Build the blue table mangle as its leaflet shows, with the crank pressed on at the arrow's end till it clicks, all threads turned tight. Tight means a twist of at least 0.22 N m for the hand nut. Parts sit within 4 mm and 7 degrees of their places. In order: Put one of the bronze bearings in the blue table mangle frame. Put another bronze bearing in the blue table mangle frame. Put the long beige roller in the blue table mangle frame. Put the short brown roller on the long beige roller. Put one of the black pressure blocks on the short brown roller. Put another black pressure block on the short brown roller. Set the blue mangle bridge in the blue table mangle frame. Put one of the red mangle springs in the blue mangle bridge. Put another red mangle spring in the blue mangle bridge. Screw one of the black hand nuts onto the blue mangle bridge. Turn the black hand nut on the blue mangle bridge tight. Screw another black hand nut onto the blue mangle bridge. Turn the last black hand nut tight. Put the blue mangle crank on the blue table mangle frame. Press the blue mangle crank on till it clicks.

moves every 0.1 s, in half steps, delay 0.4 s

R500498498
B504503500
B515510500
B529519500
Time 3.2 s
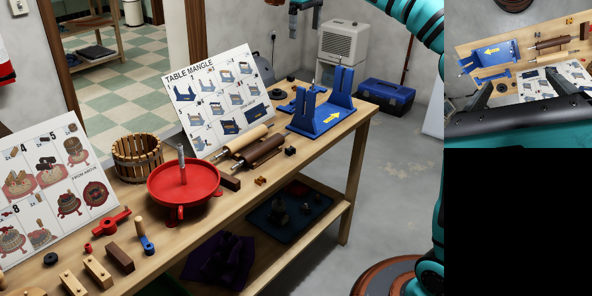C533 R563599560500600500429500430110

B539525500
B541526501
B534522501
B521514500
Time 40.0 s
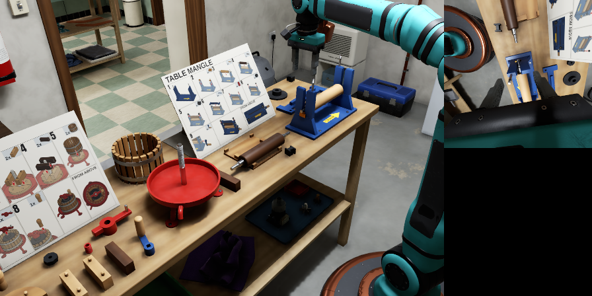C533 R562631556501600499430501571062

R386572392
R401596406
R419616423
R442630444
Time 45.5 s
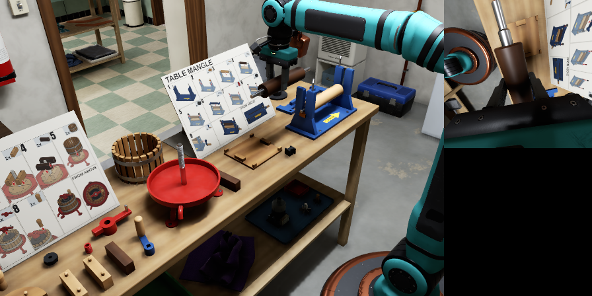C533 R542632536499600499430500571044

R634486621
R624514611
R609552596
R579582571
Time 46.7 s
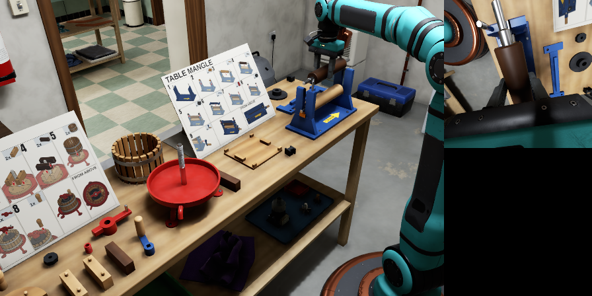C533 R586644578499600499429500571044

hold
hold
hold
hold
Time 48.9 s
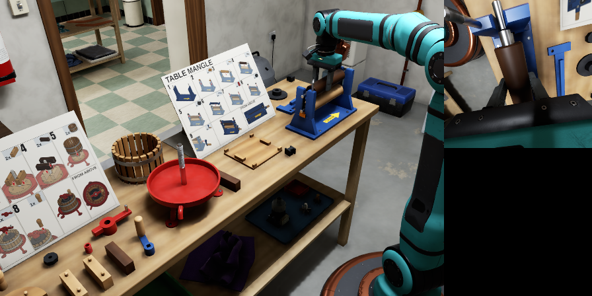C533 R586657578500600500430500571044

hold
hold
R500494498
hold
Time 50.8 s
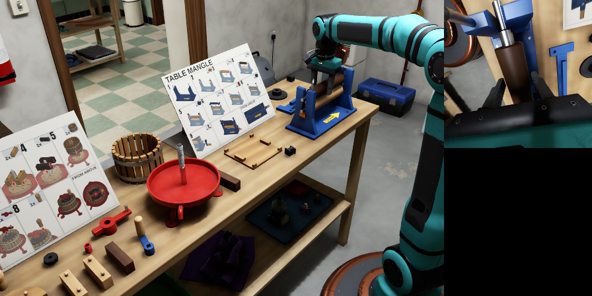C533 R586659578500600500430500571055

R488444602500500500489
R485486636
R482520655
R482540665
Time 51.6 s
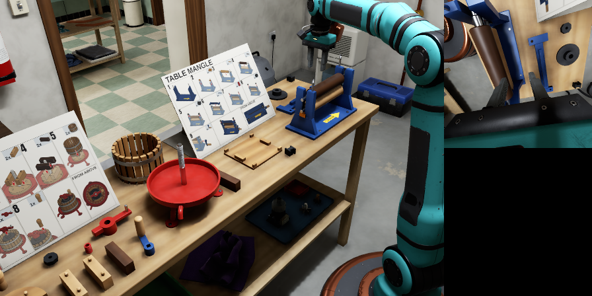C533 R583644599500600500430500571044

R480552667
R482552667
R482554663
R482558651
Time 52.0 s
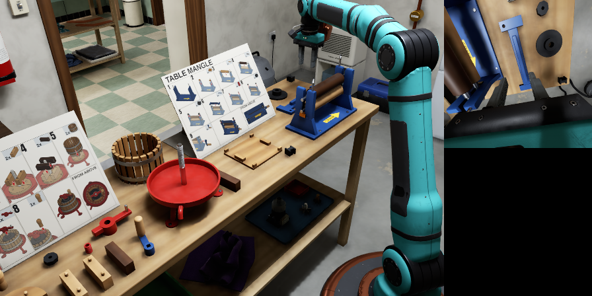C533 R580652627500600500430501571044

R485564634
R488562598
R492558564
R495540530
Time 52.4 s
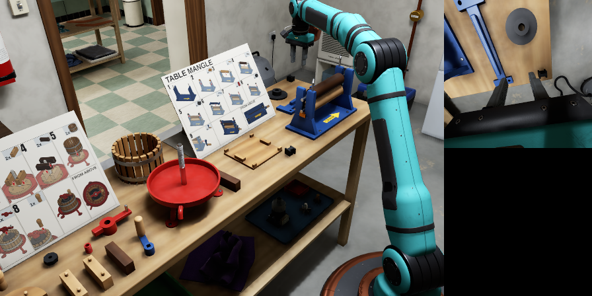C533 R576661654500600500430501571044

R498524512502502500500
R500512502
hold
hold
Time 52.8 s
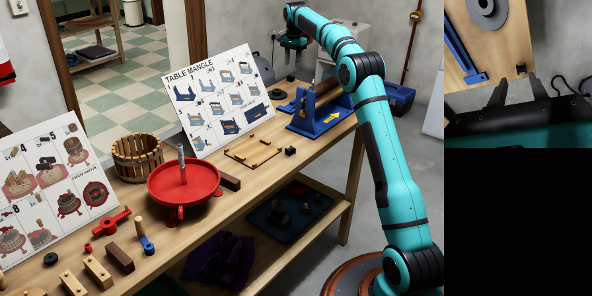C533 R574672673500600499430501571044

hold
hold
hold
hold
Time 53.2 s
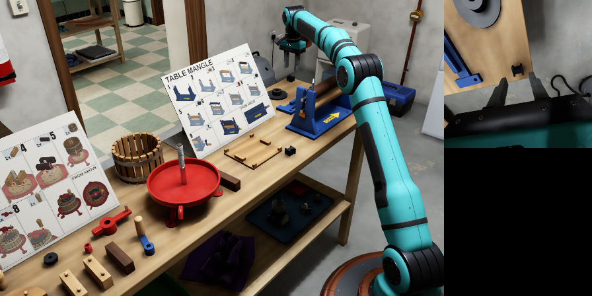C533 R574675675500600500430500572044

R500512498
R500532496
R500552496
R500562496
R500552496
R500536498
R500514498500500502500
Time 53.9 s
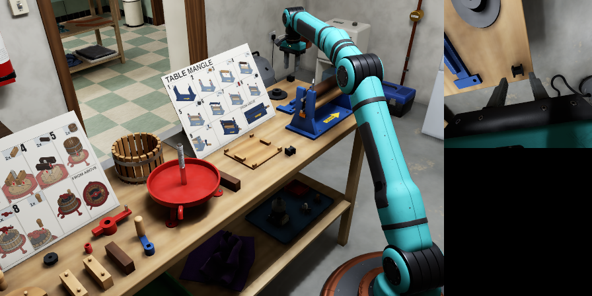C533 R574677675500600500430500572044

hold
R500498498
hold
hold
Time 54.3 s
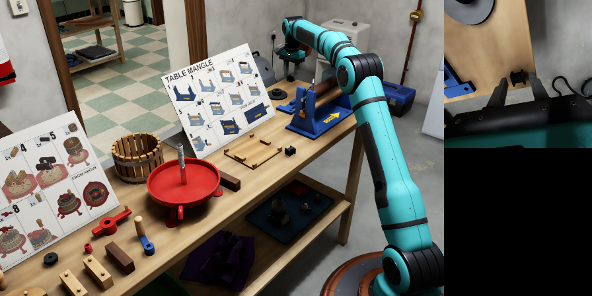C533 R574686675500600500430500572044

R500496496500500500460
R500496496500500500460
R500496496500500500460
hold
R502484496500496498500
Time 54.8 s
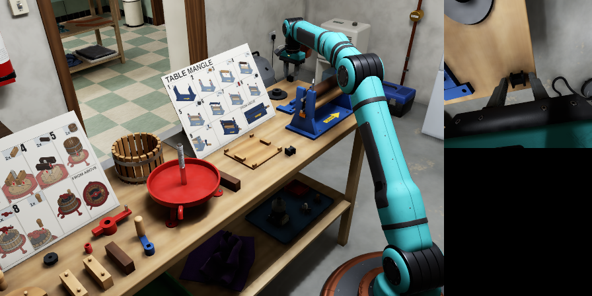C533 R574687675499600500430500572044

R504462490500492498500
R513430470500480500500
R528400443500466500500
R545382416502452500500
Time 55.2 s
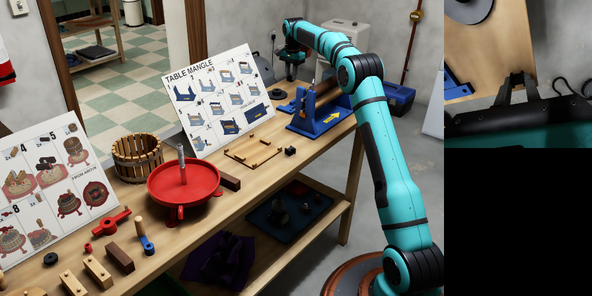C533 R574687674499600500430500572026

R558376394502444500500
R562378384500440500500
R564382380500440500500
R565382378500438500500
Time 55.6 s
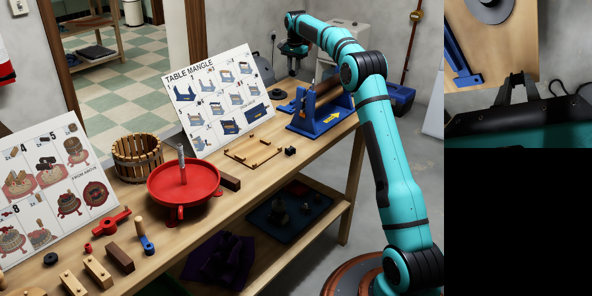C533 R576677670500600499422500562026

R565382376500438500500
R567380376500438500500
R567382378500440500500
R565384378500440500500
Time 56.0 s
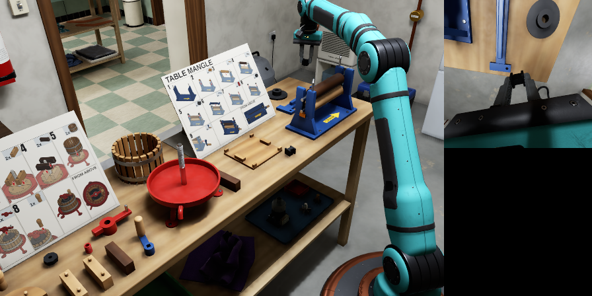C533 R587658652500600500406500533026

R565386376500438500500
R565402378500434498500
R562428382500428498500
R554478398498424498500
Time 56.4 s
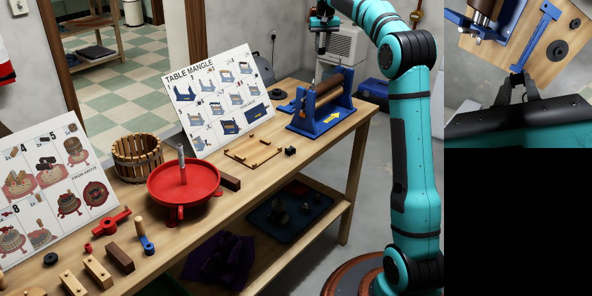C533 R597639632500600501400500498026

R543536422498424500500
R528578449498434500500
R515594473500454500500
R507578486500474500500
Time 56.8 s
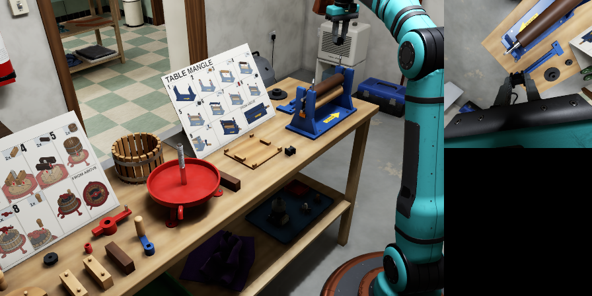C533 R608624613500600501408500461026

R502552492500488500500
R500526494
R500508496
hold
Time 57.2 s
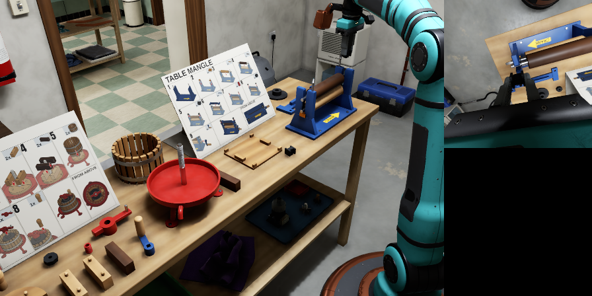C533 R613636605500600500427500432026

hold
hold
hold
hold
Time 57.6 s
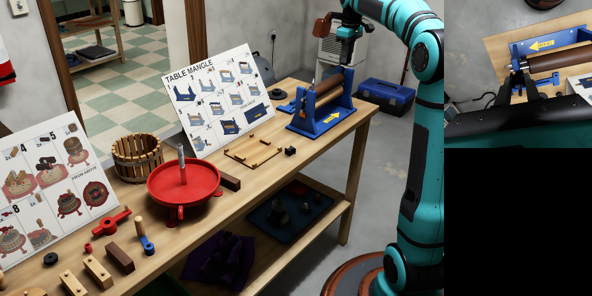C533 R613641605500600500429500429026

hold
R500502498
R500508498
R500518498
R500528498
R500538496
R500544496
R500536496
R500526496
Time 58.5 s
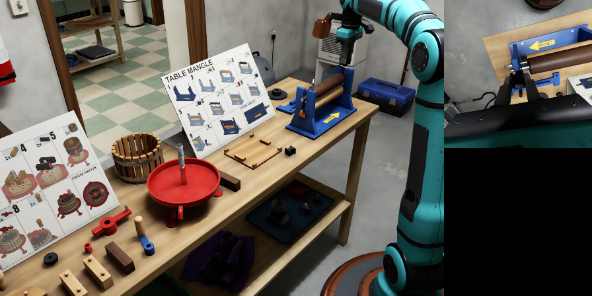C533 R613642605500600500429500430026

R500512498
hold
hold
hold
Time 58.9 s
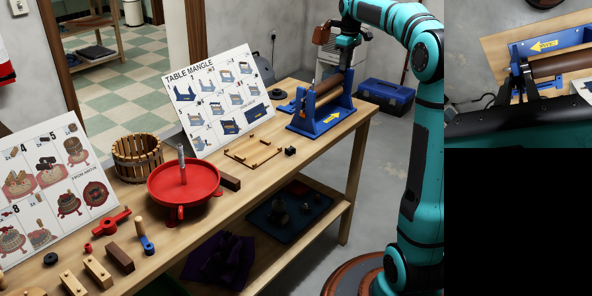C533 R613649605500600500429500430026

R500498498500500500510
R500498498500500500508
hold
hold
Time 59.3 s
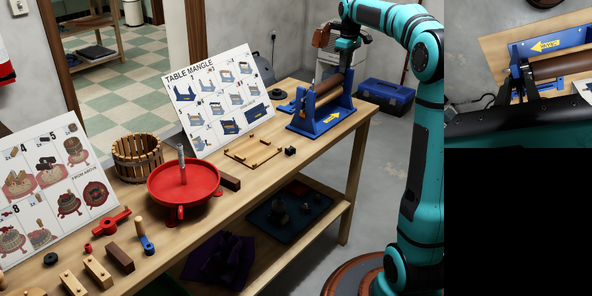C533 R613651605500600500429500430026

hold
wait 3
R498472492
R495448480
R484436445502504500500
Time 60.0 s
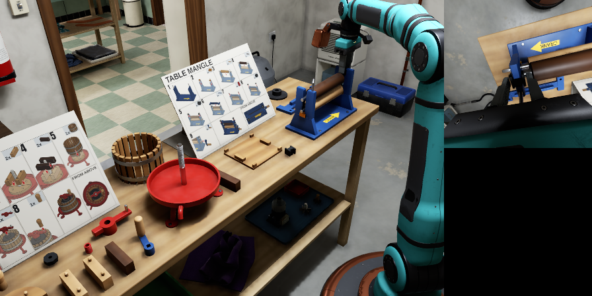C533 R613651605500600500429500430034

R471444407502506500510
R459470366500508500500
R450492344500506500500
R442508336500506500500
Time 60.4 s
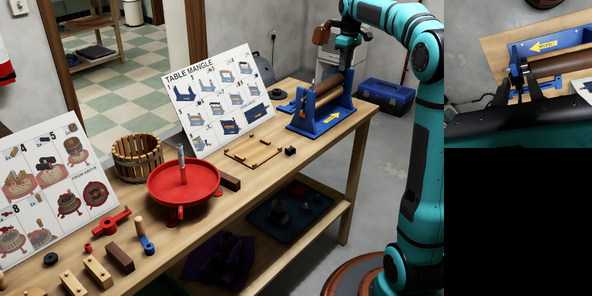C533 R613647604500600500429500430034

R436516336500508500500
R426518339500508500500
R416520345498508500500
R399518354498508502500
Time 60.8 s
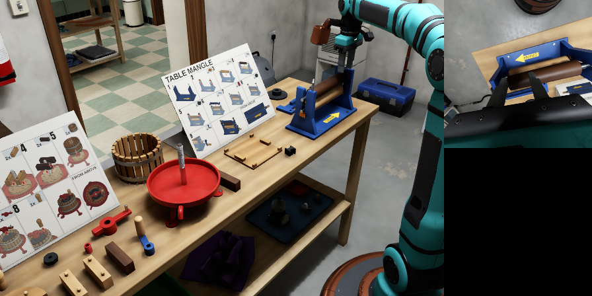C533 R606643583500600500426500432044

R385518366498508502500
R370520381500508502500
R360522393500508502500
R355530405500508502500
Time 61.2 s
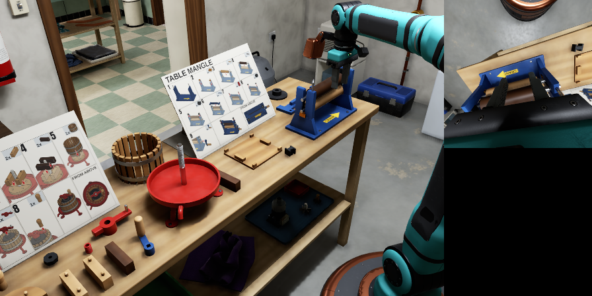C533 R594646557501600501424501436044

R359544413498508502500
R377574427498508502500
R400604442498508502500
R435614462
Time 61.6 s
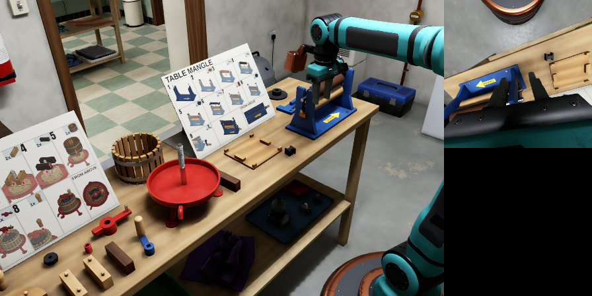C533 R574649538501600501421501439044

R465604479500506502500
R484574491
R494546498
R498520498
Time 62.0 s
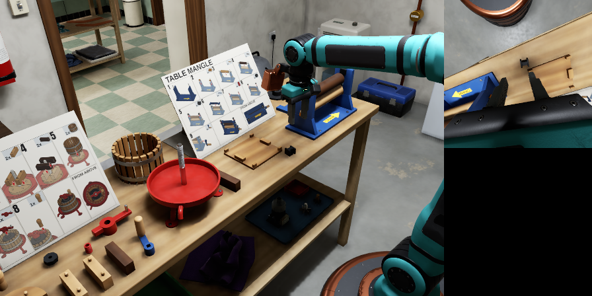C533 R555662526501600500418501443044

hold
hold
hold
hold
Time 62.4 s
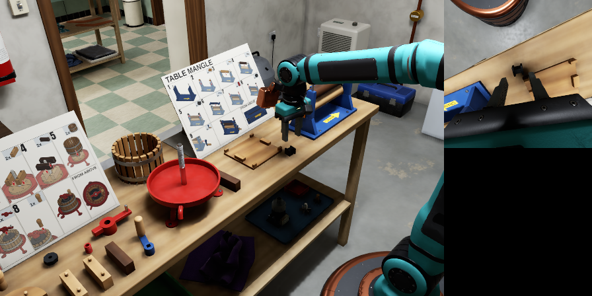C533 R552674525500600500417501444044

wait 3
R502498500
hold
R504498500
R502498500
hold
hold
R502516500
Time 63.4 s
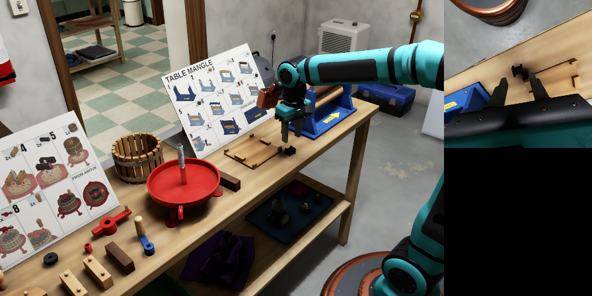C533 R552675525500600500417500444044

R502534500
R502556500
R500564500
R502556498
R500538498
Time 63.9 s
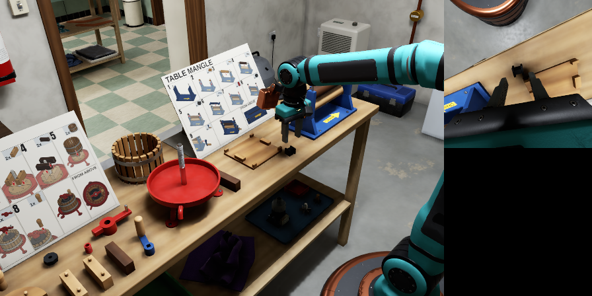C533 R552676525500600500417500444044

R502518498
hold
hold
hold
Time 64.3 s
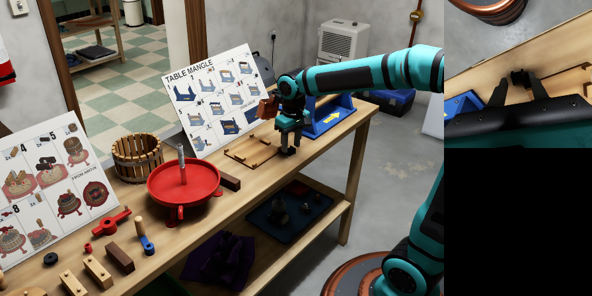C533 R552686525500600500417500444044

R500498500498500500460
R500498500498500500460
R500498500500500500468
hold
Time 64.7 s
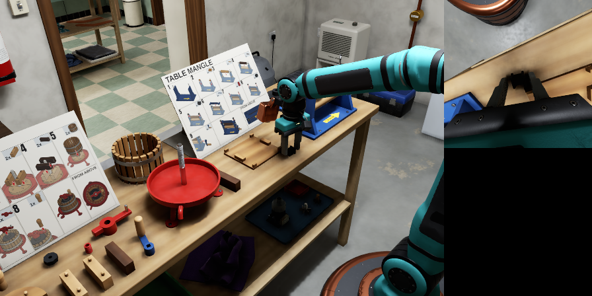C533 R552687525500600500417500444044

R502496498
R502482498
R500462498
R500428498500498502500
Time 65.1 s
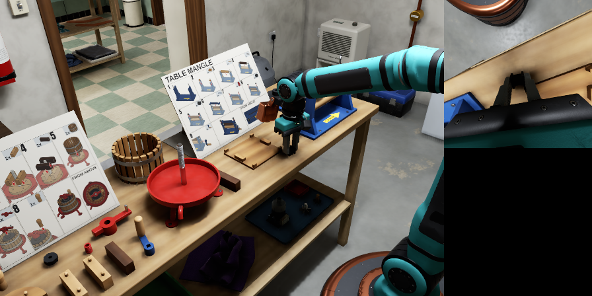C533 R552687525500600500417500444026

R502398500
R506372506500496500500
R509360514500494500500
R515358529500492498500
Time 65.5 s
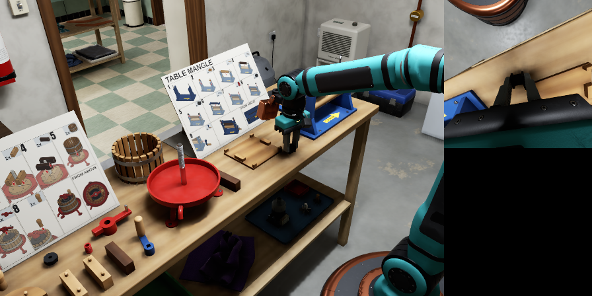C533 R552684525500600500417500444026

R522364545500492500500
R532372563500492500500
R541382578500490500500
R547390590500490498500
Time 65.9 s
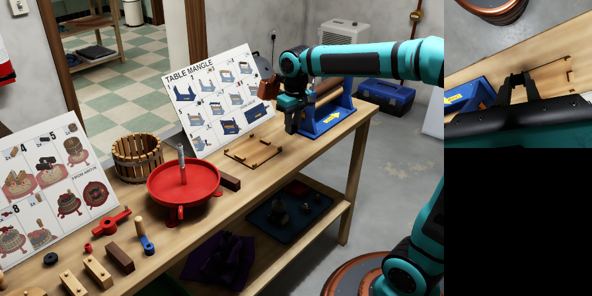C533 R552664526499600500418500442026

R550398596500490498500
R550416602500490498500
R550438600500488498500
R545482588500488498500
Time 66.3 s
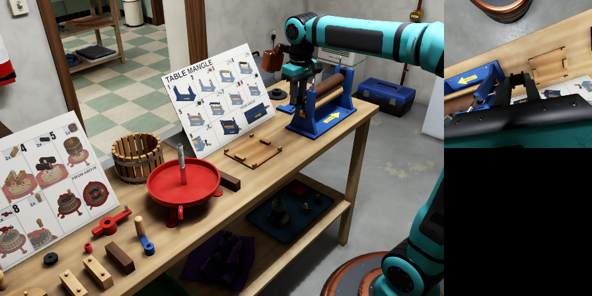C533 R557644537499600500421499438026

R537522571500488498500
R524550545502490500500
R513558523
R506544508
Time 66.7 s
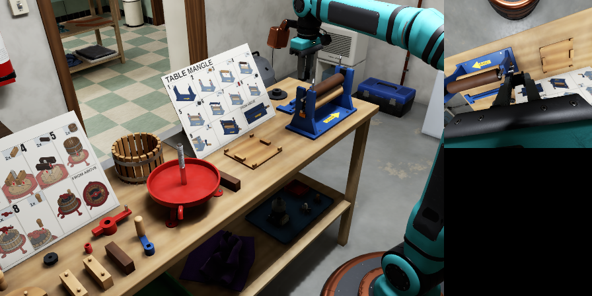C533 R565631553500600500425500434026

R502528500
R500512500
R500504498500500500500
hold
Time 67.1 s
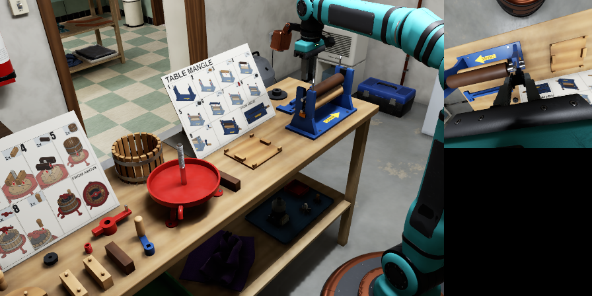C533 R569638561500600500429500430026

hold
hold
hold
hold
